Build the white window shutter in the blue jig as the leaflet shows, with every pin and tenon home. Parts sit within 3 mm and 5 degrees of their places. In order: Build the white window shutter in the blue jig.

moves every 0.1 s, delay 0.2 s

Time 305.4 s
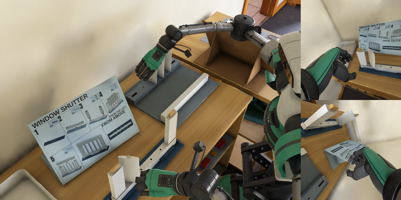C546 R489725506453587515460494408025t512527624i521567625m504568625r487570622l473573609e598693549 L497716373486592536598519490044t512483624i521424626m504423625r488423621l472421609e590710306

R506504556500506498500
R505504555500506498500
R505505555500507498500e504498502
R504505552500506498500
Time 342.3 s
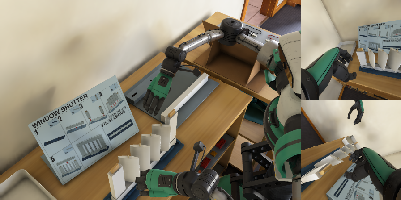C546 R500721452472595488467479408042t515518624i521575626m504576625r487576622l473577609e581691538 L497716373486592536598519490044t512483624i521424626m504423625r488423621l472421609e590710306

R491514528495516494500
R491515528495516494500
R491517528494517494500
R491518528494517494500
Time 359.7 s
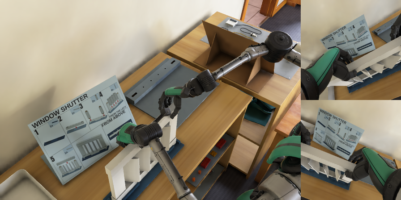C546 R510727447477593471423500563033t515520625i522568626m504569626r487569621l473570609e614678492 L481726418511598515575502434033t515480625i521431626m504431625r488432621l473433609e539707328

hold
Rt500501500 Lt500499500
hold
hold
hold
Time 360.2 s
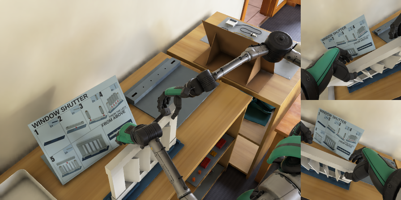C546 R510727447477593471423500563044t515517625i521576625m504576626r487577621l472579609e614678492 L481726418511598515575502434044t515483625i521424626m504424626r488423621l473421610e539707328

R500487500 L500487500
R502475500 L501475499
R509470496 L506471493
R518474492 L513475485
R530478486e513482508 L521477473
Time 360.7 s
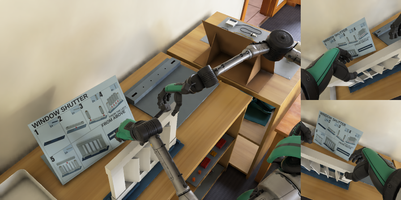C546 R510722448477593471423500563044t515517625i521576625m504576626r487577621l472579609e615676492 L481721418511598515575502434044t515483625i521424626m504424626r488423621l473421610e538706330

R540482481e517481511 L527481464
R546487478e518484512 L531486460
R546492478e516487510 L531491460
R539496481 L527495466
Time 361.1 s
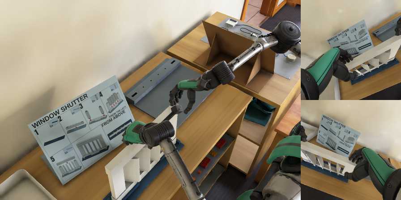C546 R524712441476593472423500563044t515517625i521576625m504576626r487577621l472579609e620669495 L490711406510598515575502434044t515483625i521424626m504424626r488423621l473421610e544698319

R530498486 L521497473501500500500
R517500492 L511499484
L503500493
hold
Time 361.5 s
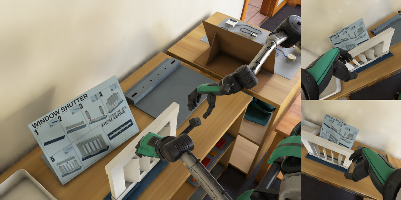C546 R540710435476593472423499563044t515517625i521576625m504576626r487577621l472579609e626665499 L500709393510598515575503434044t515483625i521424626m504424626r488423621l473421610e564677305

hold
R501500500
hold
L501499500
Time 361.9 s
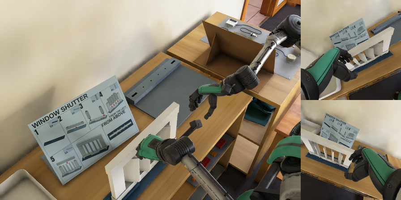C546 R540710434477593472422500563044t515517625i521576625m504576626r487577621l472579609e626665499 L500710392510598515575502434044t515483625i521424626m504424626r488423621l473421610e566675304

L501499500
hold
hold
hold
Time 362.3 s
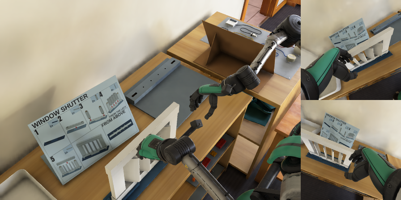C546 R540710434477593472422500563044t515517625i521576625m504576626r487577621l472579609e626665499 L500709392510598515575502434044t515483625i521424626m504424626r488423621l473421610e566675304

hold
hold
hold
hold
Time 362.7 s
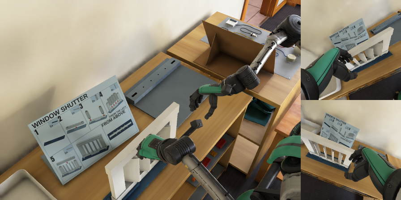C546 R540710434477593472422500563044t515517625i521576625m504576626r487577621l472579609e626665499 L500709392510598515575502434044t515483625i521424626m504424626r488423621l473421610e566675304

done
